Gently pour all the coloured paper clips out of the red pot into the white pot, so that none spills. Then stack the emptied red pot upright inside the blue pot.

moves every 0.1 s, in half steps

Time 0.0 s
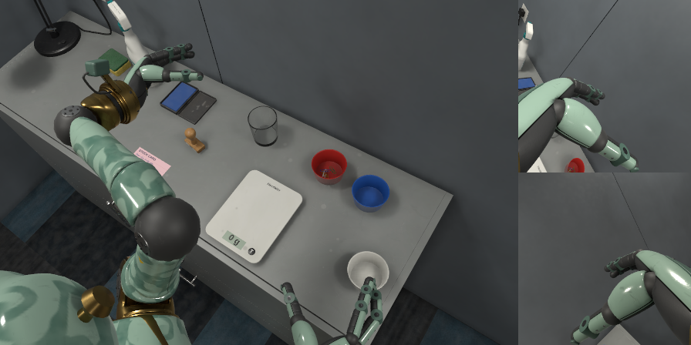C559 R504630284505519598599489498081t513490603i518589604m503590605e484618189 L458619372595513529531470410081t513510603i518411604m503411605e459609297

R498500496 L498500496t500499500i500501500m500501500
L498506499503504502500t500491501i500509501m500509500
L501516503510508507500t500489501i500513501m500512500
L503530509517512511500t500485501i500514501m500512500
L506542513522518517500t500488500i500512500m500512500
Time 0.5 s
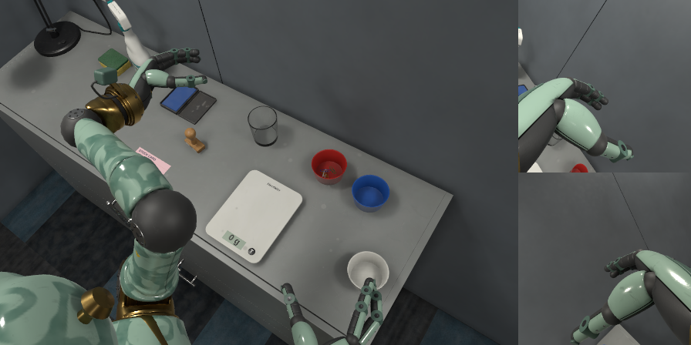C559 R504630284504519598599489498081t513490603i518589604m503590605e484618189 L459624373596517523526480406061t513497605i518425606m503423605e458609299

L507548514526520519500t500488500i500511500m500512500
L509550515526520519500t500498500i500501500m500505500e494504546
L513552513526522519500t500487499i500506499m500504499
L514552511525522521500t500497500i500504500m500504500
L516552513525522521500t500496500i500504500
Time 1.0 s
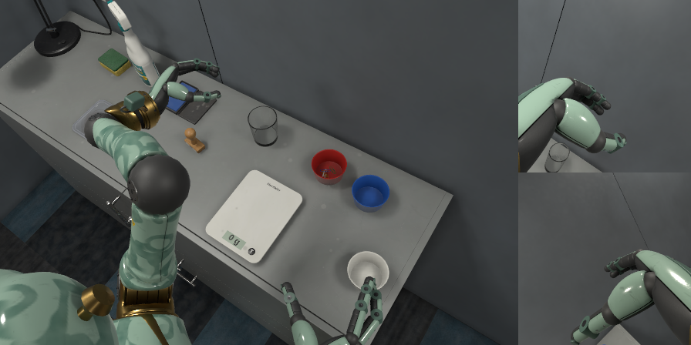C559 R504630284504519598599489498081t513490603i518589604m503590605e484618189 L463639377595531509507506400039t513485604i518435605m504433605e455609311

L517552511525522521500t501489498i500509499m500506499
L518552512525522521500t502475493i500517496m500509498e504522550
L520554513525522521500t500502500i500499500m500501500
L521556511525520521500m500498501
L522556510523520520500
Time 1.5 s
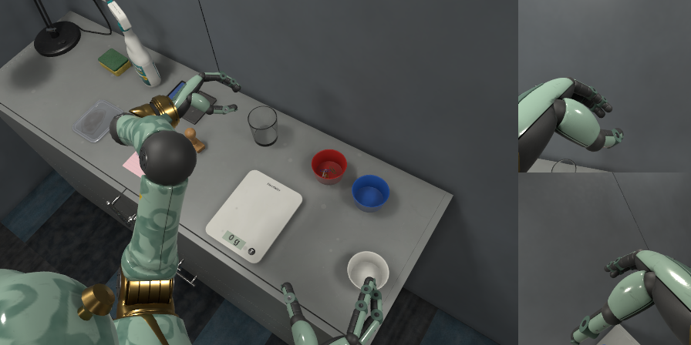C559 R504630284504519598599489498081t513490603i518589604m503590605e484618189 L469654381588547499484528405032t513482604i518438605m503437605e454615324

L524556511523522520500
L527556510524522522500m500499500
L527558510524520522500e520536532
L528558508524520522500e521538530
L530558510524520522500e520538525
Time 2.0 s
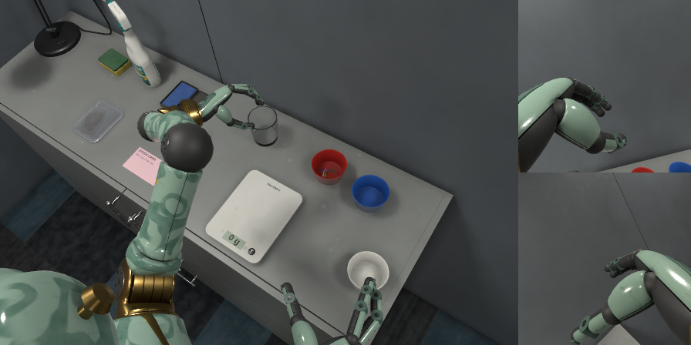C559 R504630284505519598599489497081t513490603i518589604m503590605e484618188 L476671385576565495458542419038t513486604i518436605m503436605e457623333

L530558510524520522500e519538522
L531558508524520522500e521538519
L531560508524518522500
L531560508524518522500
L532560506525518523500
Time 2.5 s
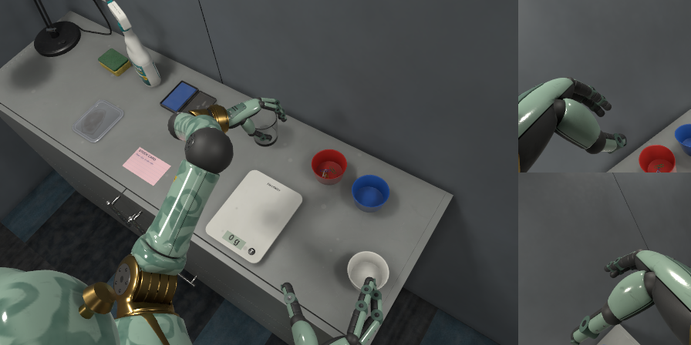C559 R504630284505519598599489497081t513490603i518589604m503590605e483618188 L485688388559581498436546439038t513486604i518436605m503436605e463633338

L532560506525518523500
L532560506525518523500
L532558506525516523500
L530558505525516523500e529546495
L530558505526516522500
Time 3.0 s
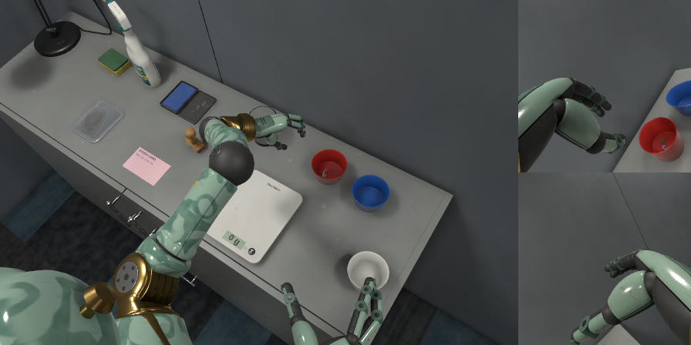C559 R504630284505519598599489498081t513490603i518589604m503590605e483618188 L494706391541591511417542462038t513486604i518436605m503436605e469644339

L528556504526516522500
L527554503526516522500
L525554502527516520500
L522550502529514521500
L519548503529514521500
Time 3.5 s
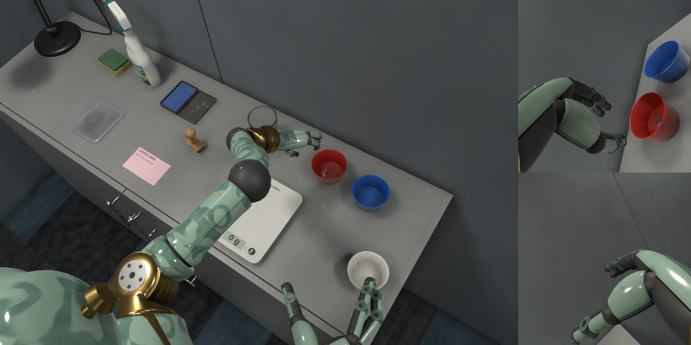C559 R504630284505519598599489498081t513490603i518589604m503590605e483618188 L501721393525592530406530485038t513486604i518436605m503436605e475655336

L516546501529516518500
L512542500529518518500
L507534500525514516500
L503522499518510512500
L499512497512508508500
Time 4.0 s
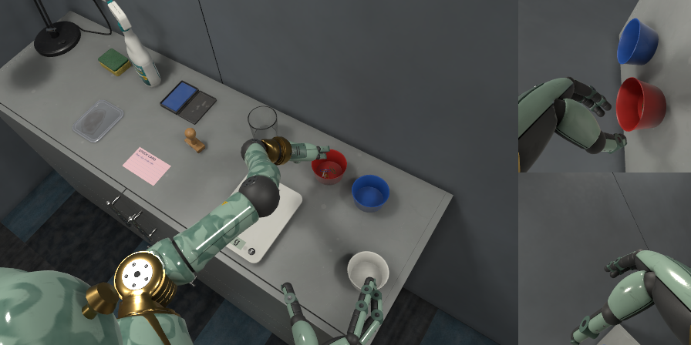C559 R504630284505519598599489498081t513490603i518589604m503590605e483618188 L504730395517587546402518502038t513486604i518436605m503436605e478664334

hold
hold
hold
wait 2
L496496495
hold
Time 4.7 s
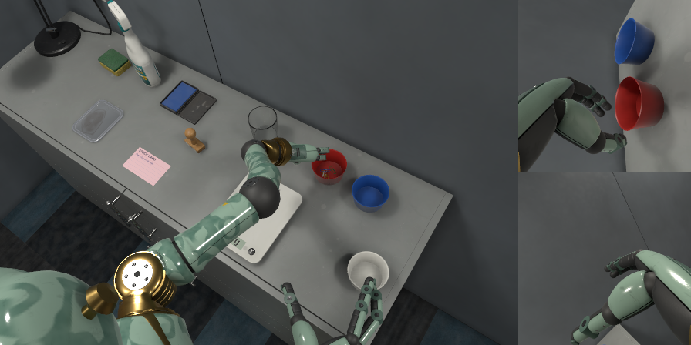C559 R504630284505519598599489498081t513490603i518589604m503590605e483618188 L503730395517586548402517504038t513486604i518436605m503436605e478665333

hold
hold
L500512496501500498500t500495500i500505500m500505500
L505526496
L506536499t500495500i500505500
L504540500t500496500i500505500m500505500
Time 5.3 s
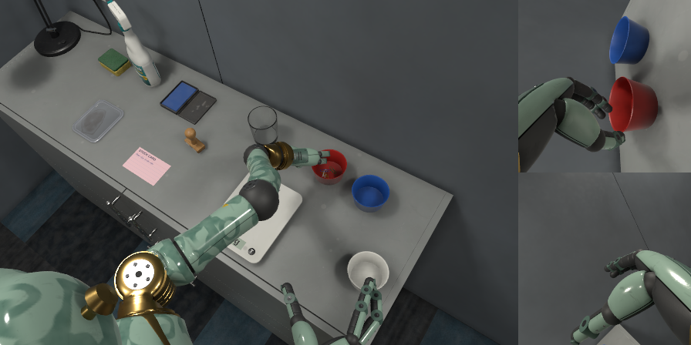C559 R504630284505519598599489498081t513490603i518589604m503590605e483618188 L504735395517586548402518504029t513482604i518440605m504440605e477669334

L502536501t500496500i500505500m500505500
L499528502t500496500i500505500
L497518501t500496500i500505500m500505500
L498510499t500496500i500505500m500505500
Lt500496500i500505500m500505500
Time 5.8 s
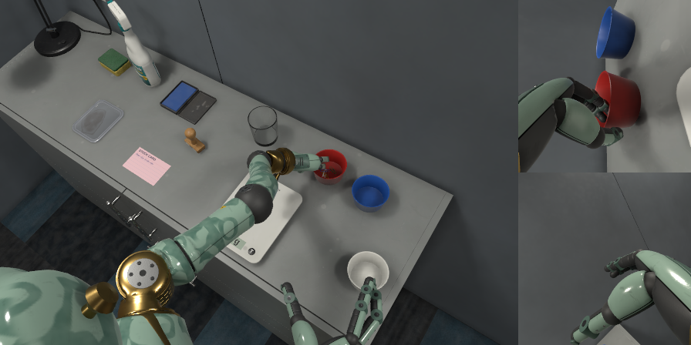C559 R504630284505519598599489498081t513490603i518589604m503590605e483618188 L505742396517586548402518504018t513477604i518447605m504446605e474675336

L498500496t500496500i500505500m500505500
Lt499496500i500506500m500505500
Lt499495500i500506500m500505500
Lt500495500i500506500m500505500
Lt500495500m500505500
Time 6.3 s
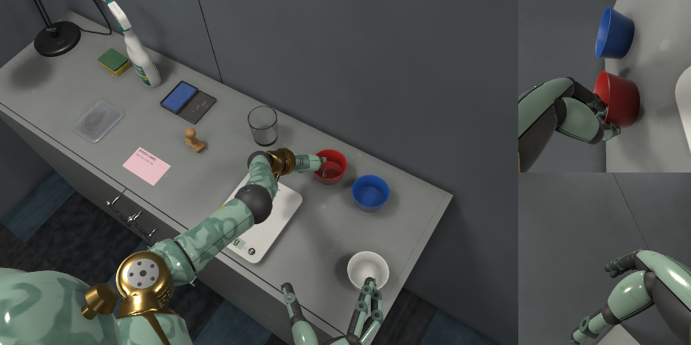C559 R504630284505519598599489498081t513490603i518589604m503590605e483618188 L505743396517586548402518504004t513471605i518455606m504454605e474675336

Lt500499499i500502499m500501499
Lt501494498i499505498m500501499
L498498496t501489496i499507497m500502498
Lt502485495i499506497m500504498
L498494496
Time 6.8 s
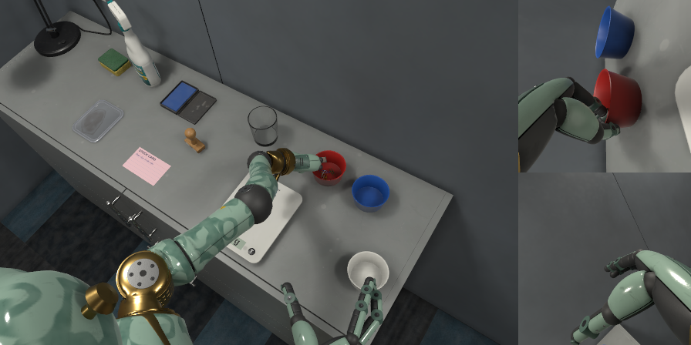C559 R504630284505519598599489498081t513490603i518589604m503590605e483618188 L505743396517586548402518504001t512471605i517460605m503455605e474675336

L498480496501500498500t502484495i500505498m500505498
L497464493500504496500e509482494
L496444483495512490500e508472498
L496432469491520485500
L496438450487528487500
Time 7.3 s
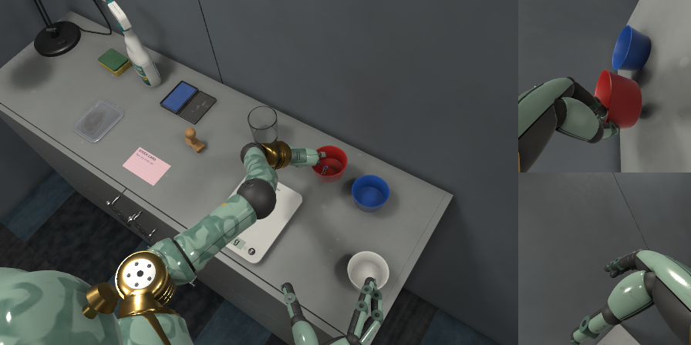C559 R504630284505519598599489498081t513490603i518589604m503590605e483618188 L505732393527586543404525511000t512470605i518460605m503455605e476668335

L498452432484532492500
L501468417481532500500
L506480406481532504500
L509488398481534507500e524486466
L508494396481534507500e524496466
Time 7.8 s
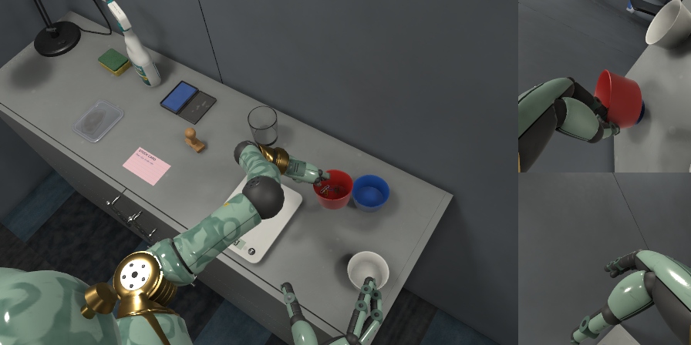C559 R504630284505519598599489498081t513490603i518589604m503590605e483618188 L507724370537591519410529534000t512470605i518460605m503455605e481660330

L508498396481534507500e523496460
L507500393483536508500
L508500391484536511500
L511502391485536512500
L511502391485536512500e521498442
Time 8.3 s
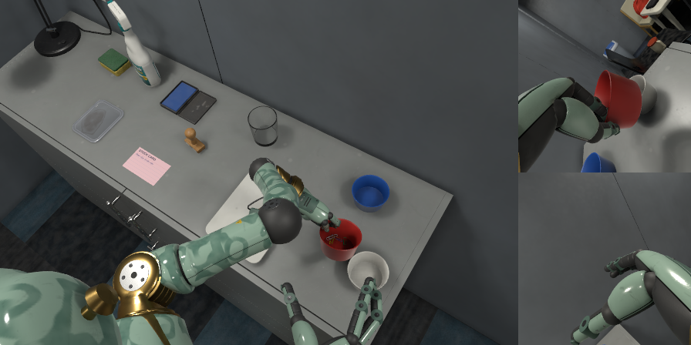C559 R504630284505519598599489498081t513490603i518589604m503590605e483618189 L510724341531595495422528556000t512470605i518460605m503455605e487657317

L512504393486534510500e518504443
L510504411489528510500
L506502435493520507500
L501502465497512505500
L498500489499504502500
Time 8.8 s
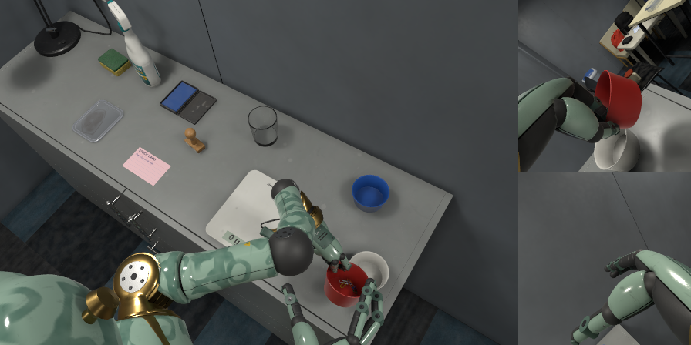C559 R504630284505519598599489498081t513490603i518589604m503590605e483618189 L512724321521596481434528570000t512470605i518459605m503455605e490656306

hold
hold
hold
hold
L499502497
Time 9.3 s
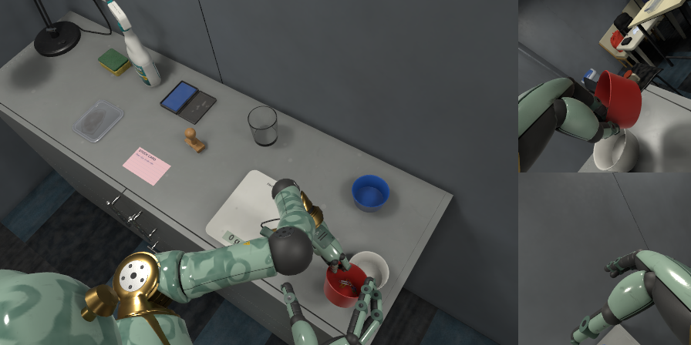C559 R504630284505519598599489498081t513490603i518589604m503590605e483618189 L512724321520596481434528570000t512470605i518459605m503455605e490656306

hold
hold
hold
L498498496494496506500
L502498494490492512500
L505500492487488520500
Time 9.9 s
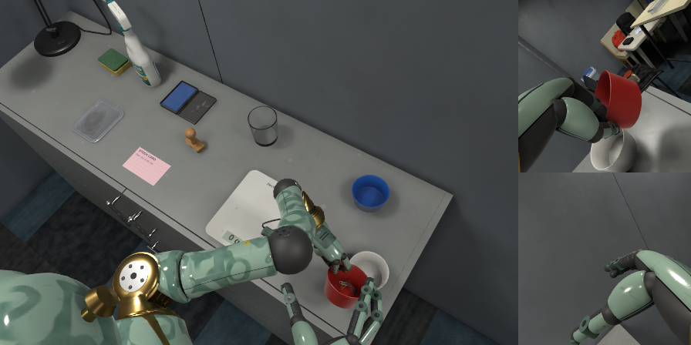C559 R504630284505519598599489498081t513490603i518589604m503590605e483618189 L512725321517596478431527567000t512470605i518459605m503455605e490656306

L507500493484484525500
L509500494480482527500
L509500494480482527500t502484494i499505498m501506497
L508502495481482526500e499512509
L508502498480480523500e499516513
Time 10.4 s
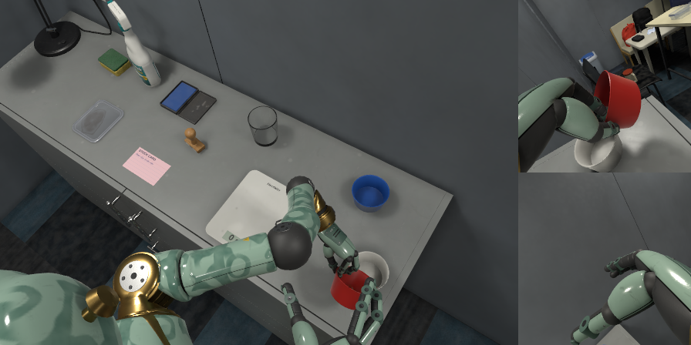C559 R504630284505519598599489498081t513490603i518589604m503590605e483618189 L514725319497592462416518550000t512469605i517459605m503455605e490657308

L508502498479480525500
L508502498478480524500
L509502501477480521500
L508504503477480521500
L508504503475478520500
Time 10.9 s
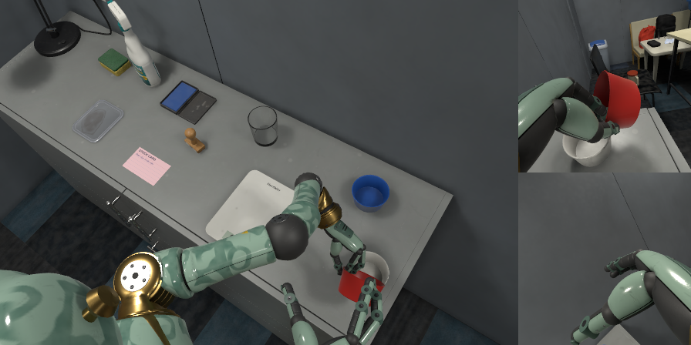C559 R504630284505519598599489498081t513490603i518589604m503590605e483618189 L517726319487580442405507531000t512469605i517459605m504456605e488660314

L505504503475478517500
L505504503474480514500
L505504503475482513500
L504504505475484510500
L502504504476484508500
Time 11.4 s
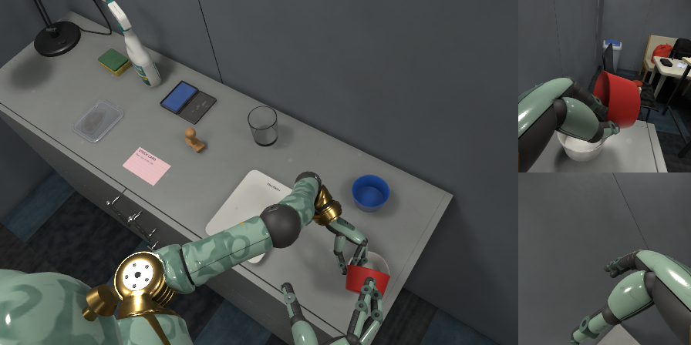C559 R504630284505519598599489498081t513490603i518589604m503590605e483618189 L519726320489561422401499513000t512469605i517459605m504456605e485666321

L501504503478486508500
L502504501480486506500
L500502500480486506500
L499502502478486505500
L499502502479488503500
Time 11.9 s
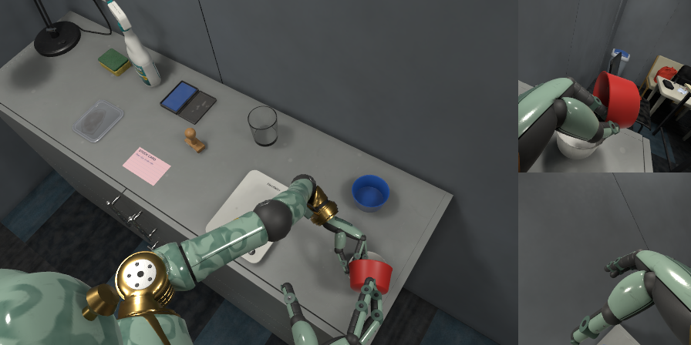C559 R504630284505519598599489498081t513490603i518589604m503590605e483618189 L521727321497543410400494500000t512469605i517458605m504456605e482672326

L499504502479488503500
L499504502478486505500
L497502501479486503500
L497502501479486503500
L497502501477486502500
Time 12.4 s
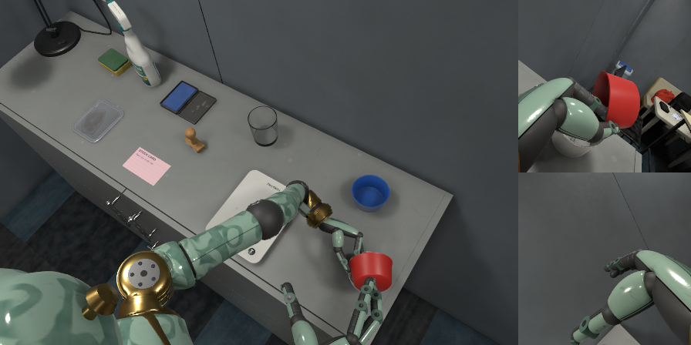C559 R504630284505519598599489498081t513490603i518589604m503590605e483618189 L521728322508524403401489489000t512469605i517458605m504456605e478678329

L497502501478488500500
L497502501478486500500
L494502501476484501500
L494502501474486500500
L496500500479488499500
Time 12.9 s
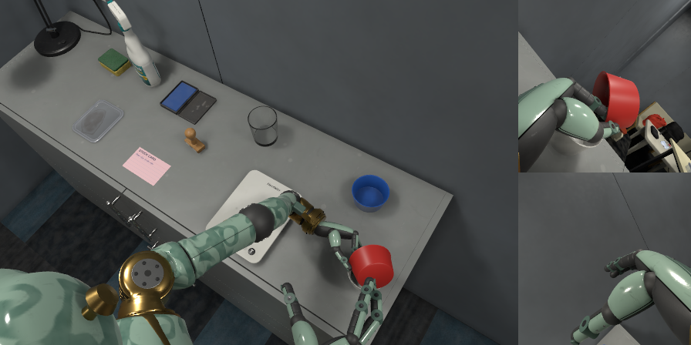C559 R504630284505519598599489498081t513490603i518589604m503590605e483618189 L522728324521501402403485480000t512469605i517458605m504456605e473686331

L497498498486490500500
hold
L496498495498500499500
hold
hold
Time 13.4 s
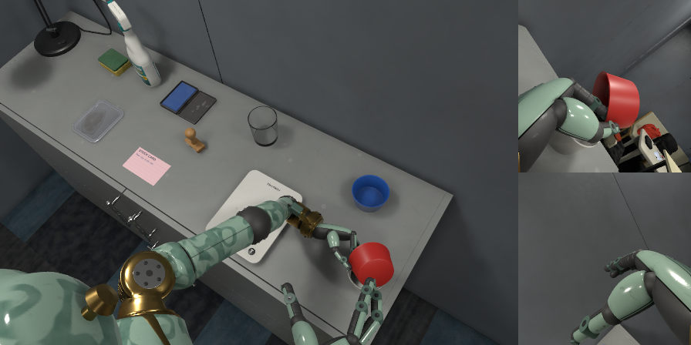C559 R504630284505519598599489498081t513490603i518589604m503590605e483618189 L521728324524494403404484477000t512469605i517458605m504456605e471687331

hold
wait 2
L497496493
Le505502492
L496496495
hold
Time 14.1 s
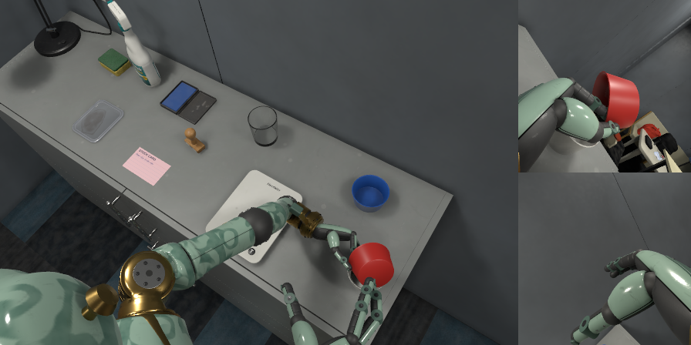C559 R504630284505519598599489498081t513490603i518589604m503590605e483618189 L521728324524495403404484477000t512469605i517458605m504456605e473687330

hold
L497494498509500501500
L496490500518502502500
L499486502528504501500
L500484504535506501500
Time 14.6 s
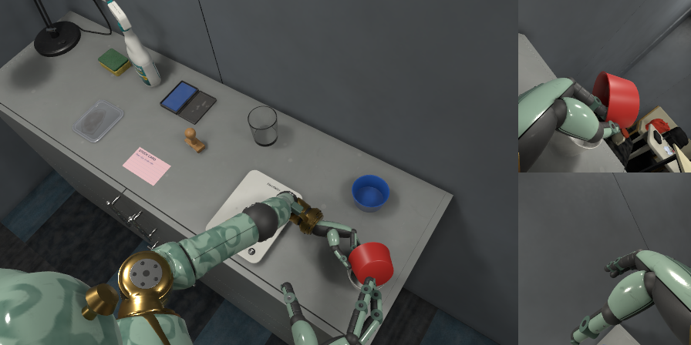C559 R504630284505519598599489498081t513490603i518589604m503590605e483618189 L521727324523507403404486476000t512469605i517458605m504456605e476681330

L499482509538506501500t500484494
L500484512538506501500
L501484517538506501500
L501484520538508501500
L502486523536506499500e511476490
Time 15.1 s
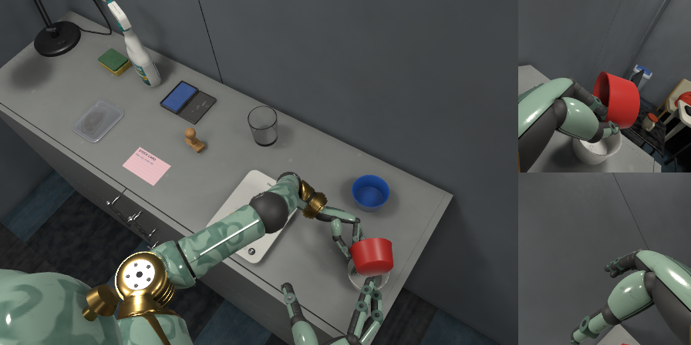C559 R504630284505519598599489498081t513490603i518589604m503590605e483618189 L522724329517541410403493478000t512469604i517458605m504456605e481668328

L503488525536506499500e510482488
L503490525537506498500
L503490528537506498500
L504490531537506498500
L503492533537506498500
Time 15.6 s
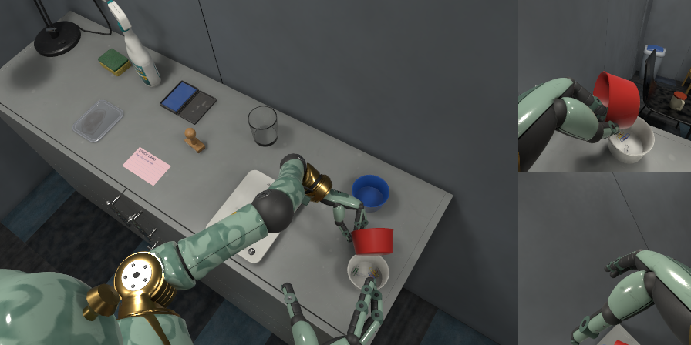C559 R504630284505519598599489498081t513490603i518589604m503590605e483618189 L523722338513569429401501483000t512469604i517458605m504456605e483662326

L502494534537508498500
L503496535538508496500
L505498537538506496500
L505498537537506495500
L503498535537508495500
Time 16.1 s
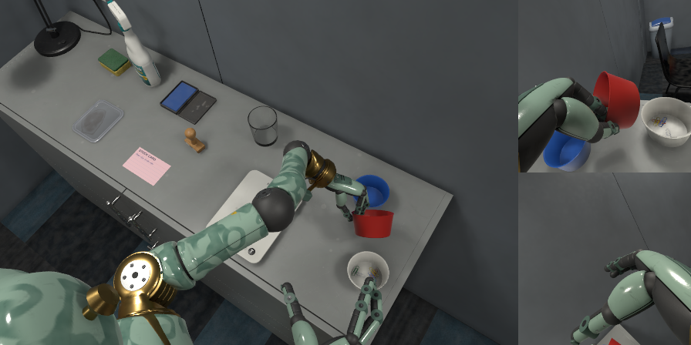C559 R504630284505519598599489498081t513490603i518589604m503590605e483618189 L525722350512589456401509491000t512469604i517458605m504456605e484659325

L503500535538508493500e504510498
L503502535538508493500e504514498
L503504535538508493500
L503504535536508492500
L503504535536508492500
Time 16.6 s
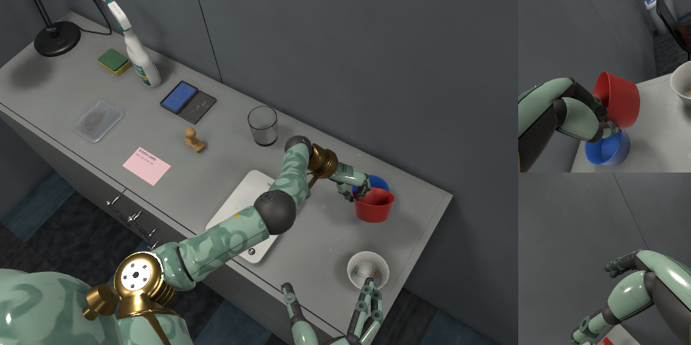C559 R504630284505519598599489498081t513490603i518589604m503590605e483618189 L527724362515598488401516504000t512469604i517458605m504456605e484661324

L503506533537508491500
L502506530537508491500
L503506528535508489500
L502508527535508489500
L501508524535508490500
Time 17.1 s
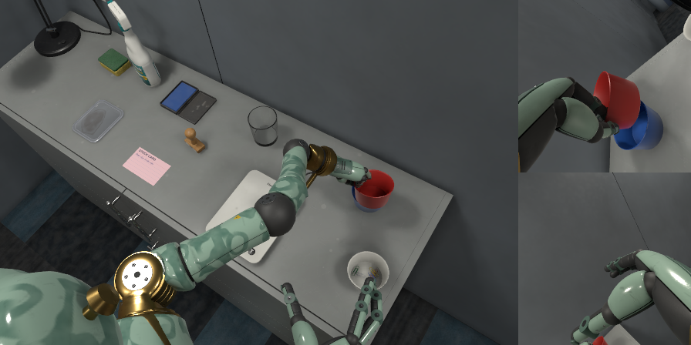C559 R504630284505519598599489498081t513490603i518589604m503590605e483618188 L529726372524595520404521518000t512469604i517458605m504456605e484663324

L500508522534508488500e498526499
L499508516528506490500e498526499
L499504509522506492500e498520499
L498500503
hold
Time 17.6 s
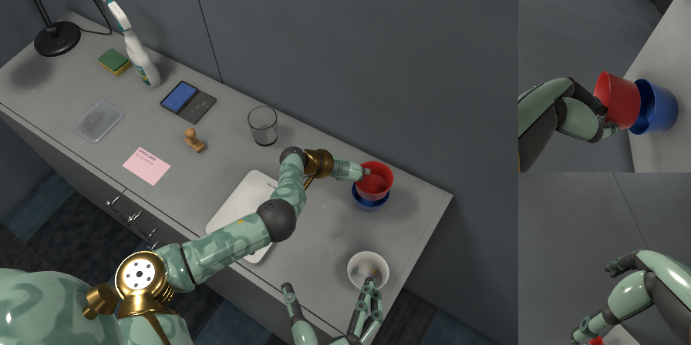C559 R504630284505519598599489498081t513490603i518589604m503590605e483618189 L530727378533586538407523528000t512469604i517458605m504456605e484668324

L498498496
hold
L498500496
L498506496502500501500
L496512495503500502500
L497518493503500502500
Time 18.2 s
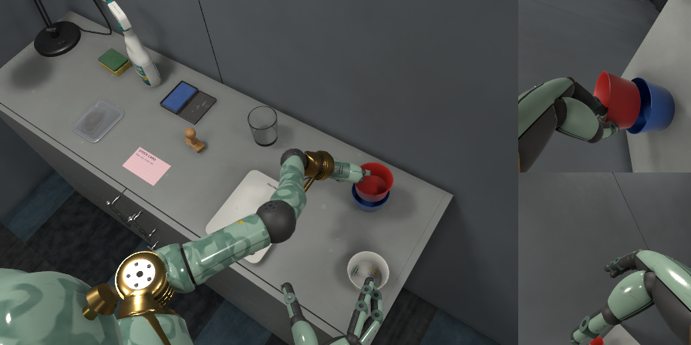C559 R504630284505519598599489498081t513490603i518589604m503590605e483618189 L530729377532586540407521528000t512469604i517458605m504456605e484669323

L497522493502500504500t502484494m500505498
L498522496
L498520496
L498518496
L498516496
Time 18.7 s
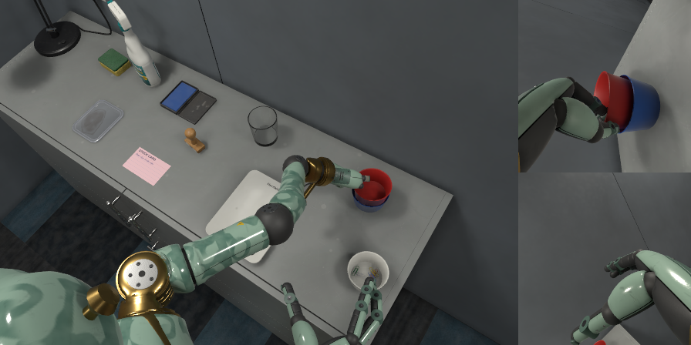C559 R504630284505519598599489498081t513490603i518589604m503590605e483618189 L530736377530586540406520528000t512469604i517458605m503455605e483673324

L496512495
L496508495
hold
hold
hold
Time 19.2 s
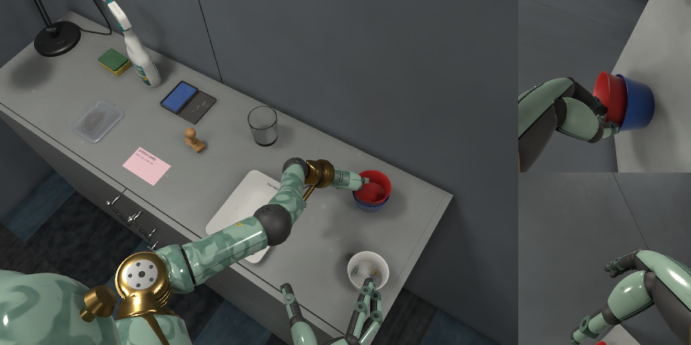C559 R504630284505519598599489498081t513490603i518589604m503590605e483618189 L530737377531586540406520528000t512469604i517458605m503455605e482674325

hold
L498500499t501492497i500503499m500503498
L498498499t500501500i500499500m500501500
Lt500501500i500498501m500498500
L497496498t500502500i500497501m500497500
Lt500503500i500495501m500495500
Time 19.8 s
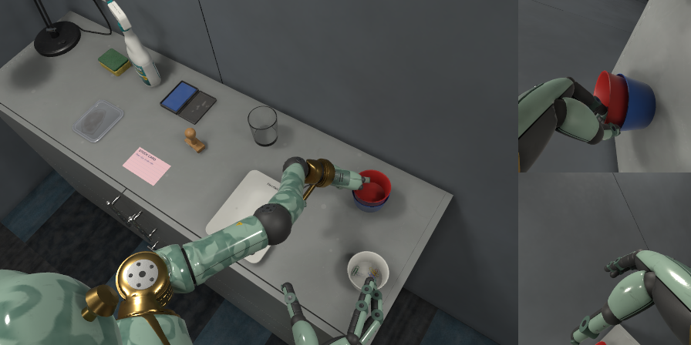C559 R504630284505519598599489498081t513490603i518589604m503590605e483618189 L530737377530586540406520528004t512472605i517457606m503453605e482674325

L496492495t500507500i500487500m500492500
L495472492t501515500i500481500m500485500
L491452492t501521500i500474499m500480500
L480434490t501525500i500473499m500478501
L467424488t500525499i500473499m500476501
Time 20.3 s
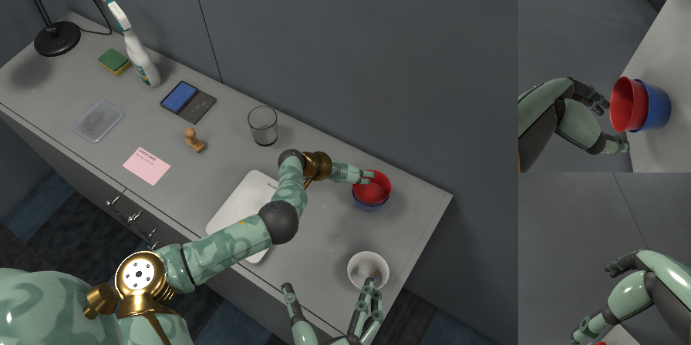C559 R504630284505519598599489498081t513490603i518589604m503590605e483618188 L527726376531586540406520528055t513496605i517427606m503429606e485666322

L447432490t500519498i501480498m500478499e512456482
L432450492
L436470492
L449486494
L472494496
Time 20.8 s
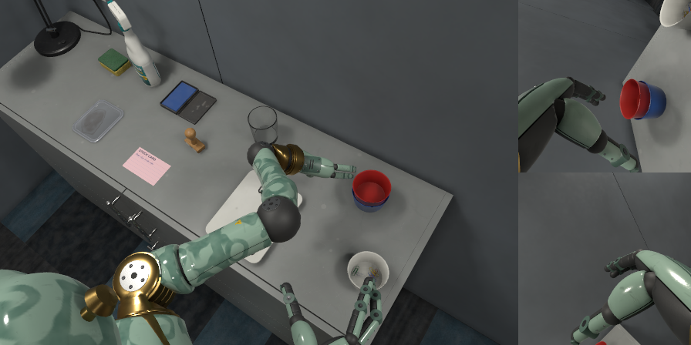C559 R504630284504519598599489498081t513490603i518589604m503590605e483618189 L512716375531586540406520528081t513511603i518414605m503411605e486657320

L489498498
hold
hold
hold
hold
L497500498
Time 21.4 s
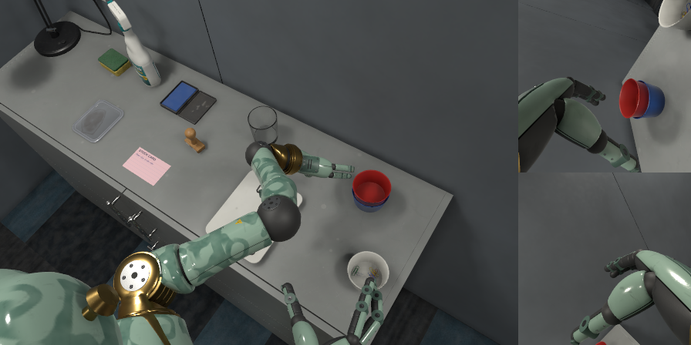C559 R504630284505519598599489498081t513490603i518589604m503590605e483618189 L512716375530586540406520528081t513511603i518414605m503411605e486657320

hold
L498500499
hold
hold
hold
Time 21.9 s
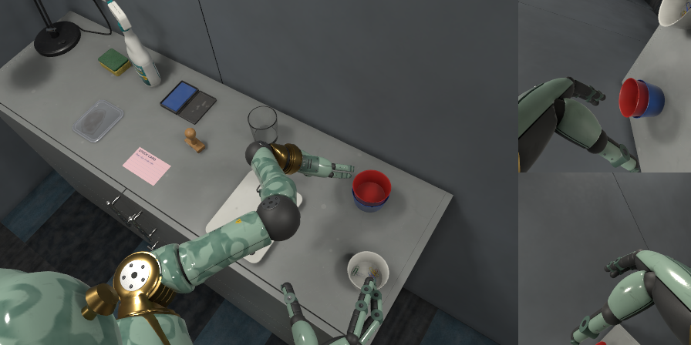C559 R504630284505519598599489498081t513490603i518589604m503590605e483618189 L512716375530586540406520528081t513511603i518414605m503411605e486657320

hold
hold
hold
hold
hold
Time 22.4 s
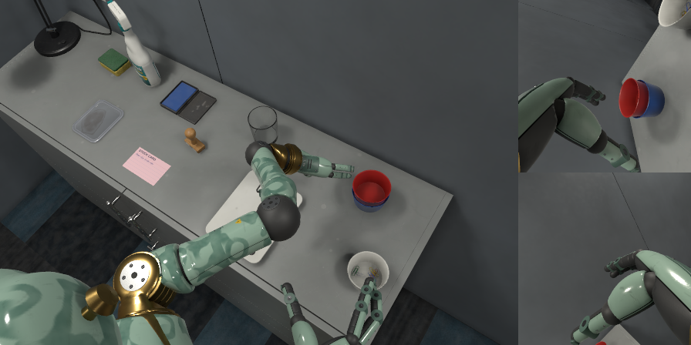C559 R504630284505519598599489498081t513490603i518589604m503590605e483618189 L512716375530586540406520528081t513511603i518414605m503411605e486657320

done
